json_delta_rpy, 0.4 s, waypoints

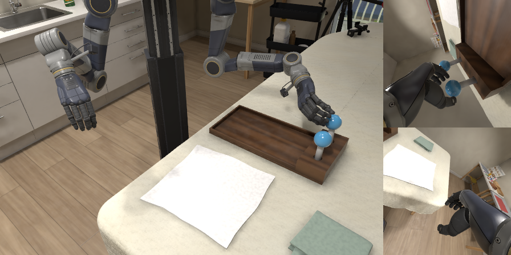R 359 -315 215, 0 0 -100, 95 32 0, 57, tips 15 11 124, 21 83 126, 4 83 125, -12 83 122, -28 86 109. L 481 428 142, 75 54 -38, -58 81 0, 54, tips 15 -12 125, 21 -81 126, 3 -81 126, -12 -75 122, -27 -76 110. Base. Camera 1160 -173 717, -78 17 -60, 25 97 -5

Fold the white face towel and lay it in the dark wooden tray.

{"right": {"position": {"x": 14.9, "y": 36.6, "z": -22.8}, "rotation": {"roll": -0.1, "pitch": 0.2, "yaw": 16.6}, "grip": 0.46, "thumb": {"thumb_x": -0.1, "thumb_y": 7.6, "thumb_z": -0.7}, "index": {"index_x": 0.0, "index_y": -4.4, "index_z": -1.0}, "middle": {"middle_x": 0.0, "middle_y": -3.0, "middle_z": -0.9}, "ring": {"ring_x": 0.0, "ring_y": -3.5, "ring_z": 0.0}, "little": {"little_x": 0.2, "little_y": -3.8, "little_z": 0.0}}, "left": {"position": {"x": -18.8, "y": -35.6, "z": 13.3}, "rotation": {"roll": -0.4, "pitch": 0.5, "yaw": 0.0}, "grip": 0.64, "thumb": {"thumb_x": 0.1, "thumb_y": 2.6, "thumb_z": 0.0}, "index": {"index_x": 0.0, "index_y": -3.8, "index_z": -0.1}, "middle": {"middle_x": 0.0, "middle_y": -3.8, "middle_z": -0.1}, "ring": {"ring_x": 0.0, "ring_y": -9.6, "ring_z": 0.0}, "little": {"little_x": -0.4, "little_y": -10.2, "little_z": -0.9}}, "base": {"forward": 0.3, "left": -0.4, "turn_left": 0.0}}
